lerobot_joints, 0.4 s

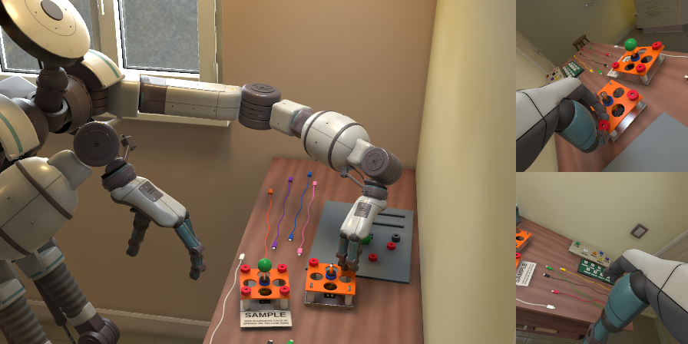R joints 83 65 -30 126 -113 98 -135, 618 -331 318, 0 0 -100, 100 0 0, 119, tips 21 -14 152, 30 130 154, 6 130 155. L joints 105 34 -85 61 119 -72 -73, 859 162 72, 0 -2 -100, 5 100 -1, 12, tips 20 -42 152, 34 -78 155, 8 -72 153. Torso joints 467. Base. Camera 1217 -1278 1059, -35 82 -45, 92 40 1
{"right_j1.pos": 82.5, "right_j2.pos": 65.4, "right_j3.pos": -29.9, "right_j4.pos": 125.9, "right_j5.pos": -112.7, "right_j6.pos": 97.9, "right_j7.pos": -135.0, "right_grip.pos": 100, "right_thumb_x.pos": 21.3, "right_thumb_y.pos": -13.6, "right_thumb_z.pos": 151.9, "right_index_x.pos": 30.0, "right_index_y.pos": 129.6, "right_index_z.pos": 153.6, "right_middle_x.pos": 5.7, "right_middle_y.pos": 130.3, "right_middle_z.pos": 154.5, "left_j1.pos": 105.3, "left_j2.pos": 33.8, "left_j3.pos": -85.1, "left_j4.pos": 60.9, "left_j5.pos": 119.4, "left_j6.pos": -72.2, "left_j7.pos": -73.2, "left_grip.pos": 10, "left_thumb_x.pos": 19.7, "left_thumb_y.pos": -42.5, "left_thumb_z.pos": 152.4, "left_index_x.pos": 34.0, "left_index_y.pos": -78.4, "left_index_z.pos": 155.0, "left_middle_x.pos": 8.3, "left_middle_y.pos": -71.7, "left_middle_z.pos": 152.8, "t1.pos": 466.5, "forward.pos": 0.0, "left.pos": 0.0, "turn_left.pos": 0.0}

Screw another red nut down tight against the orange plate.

{"right_j1.pos": 82.7, "right_j2.pos": 65.3, "right_j3.pos": -29.9, "right_j4.pos": 126.0, "right_j5.pos": -112.7, "right_j6.pos": 98.1, "right_j7.pos": -134.8, "right_grip.pos": 100, "right_thumb_x.pos": 21.2, "right_thumb_y.pos": -13.5, "right_thumb_z.pos": 151.9, "right_index_x.pos": 30.0, "right_index_y.pos": 129.5, "right_index_z.pos": 153.6, "right_middle_x.pos": 5.7, "right_middle_y.pos": 130.2, "right_middle_z.pos": 154.5, "left_j1.pos": 106.6, "left_j2.pos": 21.2, "left_j3.pos": -85.2, "left_j4.pos": 40.2, "left_j5.pos": 119.8, "left_j6.pos": -97.7, "left_j7.pos": -107.4, "left_grip.pos": 0, "left_thumb_x.pos": 23.7, "left_thumb_y.pos": -50.7, "left_thumb_z.pos": 150.2, "left_index_x.pos": 32.2, "left_index_y.pos": -67.9, "left_index_z.pos": 152.0, "left_middle_x.pos": 8.8, "left_middle_y.pos": -72.2, "left_middle_z.pos": 153.3, "t1.pos": 466.1, "forward.pos": 0.0, "left.pos": 0.1, "turn_left.pos": 0.0}
